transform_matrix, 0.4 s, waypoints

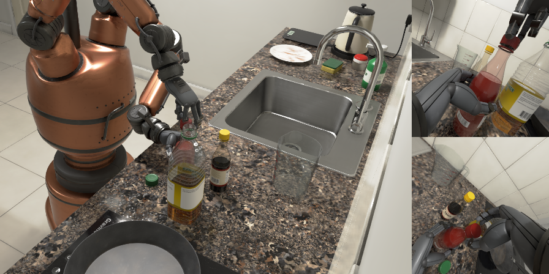R 603 -260 207, 0 -1 -100, 95 -31 0, 43, tips 13 11 104, 20 67 105, 5 68 106, -8 34 55. L 604 -263 91, 63 -76 -17, -78 -62 -13, 51, tips 13 -7 105, 18 -71 105, 3 -71 105, -10 -69 102. Camera 1019 -1023 780, -35 74 -58, 88 47 7
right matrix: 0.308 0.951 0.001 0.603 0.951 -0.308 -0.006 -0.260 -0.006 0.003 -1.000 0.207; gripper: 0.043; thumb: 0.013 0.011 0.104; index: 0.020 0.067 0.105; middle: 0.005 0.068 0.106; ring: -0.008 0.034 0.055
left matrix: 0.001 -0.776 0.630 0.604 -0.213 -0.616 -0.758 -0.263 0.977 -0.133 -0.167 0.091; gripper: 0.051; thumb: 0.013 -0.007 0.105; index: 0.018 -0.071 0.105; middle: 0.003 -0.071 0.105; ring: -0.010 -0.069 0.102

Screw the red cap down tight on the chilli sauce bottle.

right matrix: -0.219 0.976 0.004 0.603 0.976 0.219 -0.010 -0.262 -0.011 0.002 -1.000 0.207; thumb: 0.013 0.012 0.104
left matrix: 0.002 -0.776 0.630 0.604 -0.212 -0.616 -0.759 -0.263 0.977 -0.133 -0.166 0.091; gripper: 0.037; thumb: 0.014 -0.037 0.099; index: 0.017 -0.054 0.103; middle: 0.003 -0.063 0.103; ring: -0.010 -0.066 0.102
